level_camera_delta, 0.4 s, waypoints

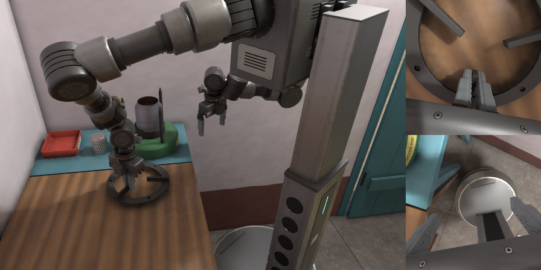R 49 661 1083, 0 100 0, 71 0 71, 110. L -229 721 801, 0 100 0, 87 0 -50, 8. Base. Camera 756, 1 54 84, 100 -2 0

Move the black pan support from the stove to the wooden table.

R500500500 L500517500501500500493 B500500500
